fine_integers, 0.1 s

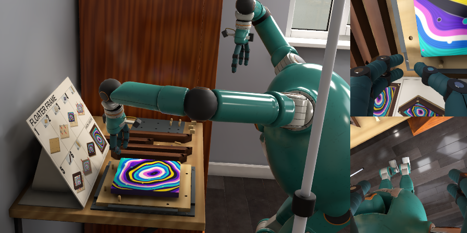R 281 -177 284, 0 0 -100, -17 -99 0, 113, tips 0 -65 145, 12 64 147, -12 65 146. L 603 292 81, -1 -33 -94, 3 94 -33, 15, tips 0 16 146, 12 -15 147, -12 -15 147. Base. Camera 123 1587 736, 21 -91 -36, -97 -24 5
28095,-17702,28374,31277,-2684,48,11262,0,-6508,14534,1152,6441,14677,-1152,6488,14631,60293,29176,8118,-554,-30956,5248,1458,0,1650,14577,1152,-1536,14700,-1151,-1501,14662,0,0,0

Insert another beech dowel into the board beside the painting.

28093,-17692,28327,31282,-2685,33,11239,0,-6525,14530,1151,6388,14655,-1151,6493,14624,59366,24648,8206,-5581,-30051,4551,1468,0,1658,14575,1151,-1561,14696,-1151,-1426,14678,-7,9,1
